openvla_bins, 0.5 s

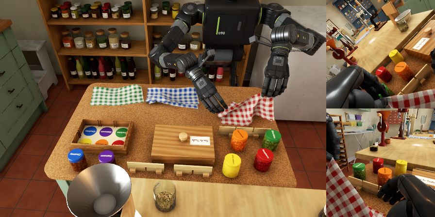R 239 -21 1008, 65 66 38, 2 48 -87, 49, tips 14 15 124, 21 79 126, 4 79 126, -12 79 122, -28 82 109. L 382 -58 924, -5 88 47, 35 -42 83, 0, tips 17 -45 122, 23 -56 126, 4 -53 124, -13 -50 122, -28 -51 109. Base. Camera 1590, -3 -75 -66

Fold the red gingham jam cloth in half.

134 133 131 128 128 128 132 128 128 128 128 128 128 128 128 128 128 128 128 128 128 128 128 128 128 128 128 128 0 128 128 128 128 128 128 128 128 128 128 128 128 128 128 128 128 128 128
